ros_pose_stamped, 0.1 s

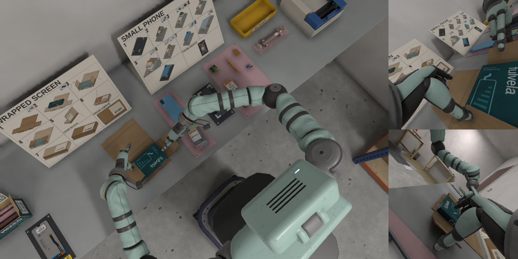R 497 33 825, 1 37 -93, 0 93 37, 60, tips 13 -10 103, 13 89 104, 5 37 62. L 570 190 829, 12 -30 -95, -79 55 -28, 57, tips 13 8 103, 13 -87 104, 5 -37 62. Base. Camera 247 136 1984, 19 -17 -97, -69 -72 0
right_pose: {position: {x: 0.4968, y: 0.0332, z: 0.8245}, orientation: {x: 0.002, y: 0.982, z: 0.187, w: 0.003}}
right_gripper: {position: 0.0601}
right_thumb: {thumb_x: 0.0128, thumb_y: -0.0099, thumb_z: 0.1033}
right_index: {index_x: 0.0125, index_y: 0.0890, index_z: 0.1038}
right_middle: {middle_x: 0.0053, middle_y: 0.0367, middle_z: 0.0622}
left_pose: {position: {x: 0.5696, y: 0.1902, z: 0.8294}, orientation: {x: 0.445, y: -0.881, z: 0.164, w: 0.013}}
left_gripper: {position: 0.0570}
left_thumb: {thumb_x: 0.0128, thumb_y: 0.0076, thumb_z: 0.1030}
left_index: {index_x: 0.0132, index_y: -0.0873, index_z: 0.1045}
left_middle: {middle_x: 0.0049, middle_y: -0.0366, middle_z: 0.0620}
base: {forward: 0.0000, left: 0.0000, turn_left: 0.000}

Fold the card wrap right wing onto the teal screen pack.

right_pose: {position: {x: 0.4969, y: 0.0373, z: 0.8141}, orientation: {x: 0.004, y: 0.977, z: 0.213, w: 0.007}}
right_gripper: {position: 0.0607}
right_thumb: {thumb_x: 0.0128, thumb_y: -0.0100, thumb_z: 0.1032}
right_index: {index_x: 0.0126, index_y: 0.0889, index_z: 0.1038}
right_middle: {middle_x: 0.0053, middle_y: 0.0360, middle_z: 0.0619}
left_pose: {position: {x: 0.5711, y: 0.1905, z: 0.8173}, orientation: {x: 0.438, y: -0.881, z: 0.178, w: 0.007}}
left_gripper: {position: 0.0537}
left_thumb: {thumb_x: 0.0045, thumb_y: 0.0043, thumb_z: 0.1025}
left_index: {index_x: 0.0133, index_y: -0.0886, index_z: 0.1034}
left_middle: {middle_x: 0.0049, middle_y: -0.0366, middle_z: 0.0622}
base: {forward: -0.0001, left: -0.0001, turn_left: 0.000}
